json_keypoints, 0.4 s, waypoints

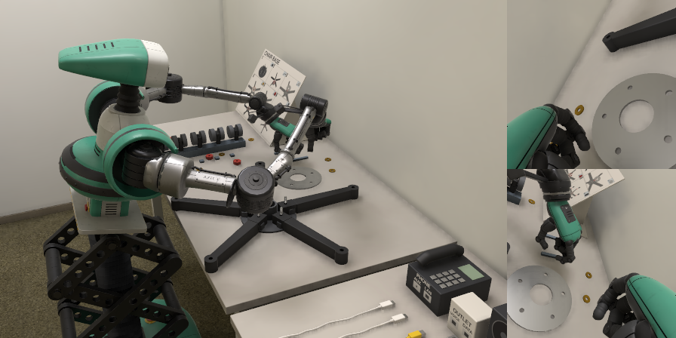R 620 -87 182, 4 7 -100, 53 84 8, 17, tips 17 24 107, 17 69 108, 6 44 75, -10 40 66, -22 39 60. L 643 137 50, 7 -5 -100, -71 70 -9, 17, tips 17 -25 107, 17 -69 107, 6 -44 74, -10 -40 66, -22 -39 60. Base. Camera -110 -1543 954, 31 83 -46, 93 -36 -3
{"right": {"points": [615.4, -94.8, 302.0, 609.9, -102.6, 180.9, 629.7, -71.3, 183.7], "thumb": [16.9, 24.4, 106.5], "index": [17.0, 69.4, 107.8], "middle": [6.0, 43.6, 74.8], "ring": [-9.8, 40.3, 66.4], "little": [-21.5, 38.9, 59.9]}, "left": {"points": [634.4, 143.7, 169.2, 629.5, 150.1, 48.0, 655.7, 124.5, 51.2], "thumb": [17.4, -24.8, 106.7], "index": [17.2, -69.4, 107.3], "middle": [5.8, -43.6, 74.3], "ring": [-9.8, -40.2, 66.2], "little": [-21.6, -38.9, 60.0]}, "base": [0.0, 0.0, 0.000]}

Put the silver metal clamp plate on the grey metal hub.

{"right": {"points": [655.9, -41.0, 242.9, 653.4, -47.7, 121.6, 669.4, -14.2, 125.2], "thumb": [16.9, 24.3, 106.5], "index": [16.8, 69.0, 107.9], "middle": [6.0, 44.3, 74.5], "ring": [-9.9, 40.3, 66.7], "little": [-21.3, 38.9, 60.0]}, "left": {"points": [634.3, 143.9, 169.1, 629.3, 150.3, 48.0, 655.7, 124.5, 51.2], "thumb": [17.6, -24.2, 106.2], "index": [17.0, -69.5, 107.8], "middle": [5.7, -43.7, 73.9], "ring": [-9.3, -40.2, 66.0], "little": [-21.1, -39.0, 60.3]}}
